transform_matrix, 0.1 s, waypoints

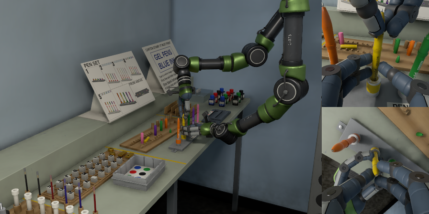R 512 105 989, 1 -1 -100, 64 -77 1, 0, tips 0 -9 145, 12 11 147, -12 5 145. L 508 108 924, 99 -1 -17, -1 -100 0, 6, tips 0 12 145, 12 -12 147, -12 -11 146. Base. Camera -115 1621 1545, 42 -85 -30, -90 -44 0
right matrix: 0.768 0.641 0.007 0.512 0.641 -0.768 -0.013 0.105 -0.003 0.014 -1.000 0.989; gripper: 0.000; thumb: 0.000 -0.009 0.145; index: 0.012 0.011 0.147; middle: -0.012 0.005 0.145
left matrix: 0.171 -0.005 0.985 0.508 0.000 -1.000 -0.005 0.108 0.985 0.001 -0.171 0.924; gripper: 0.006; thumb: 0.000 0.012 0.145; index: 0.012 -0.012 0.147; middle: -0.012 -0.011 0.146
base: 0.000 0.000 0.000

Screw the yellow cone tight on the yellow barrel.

right matrix: 0.935 -0.356 -0.006 0.511 -0.356 -0.935 -0.001 0.111 -0.005 0.003 -1.000 0.989; thumb: 0.000 -0.005 0.143; index: 0.012 0.005 0.145
left matrix: 0.169 -0.009 0.986 0.508 -0.001 -1.000 -0.009 0.108 0.986 0.000 -0.169 0.924; gripper: 0.000; thumb: 0.000 0.007 0.144; index: 0.012 -0.010 0.146; middle: -0.012 -0.008 0.146
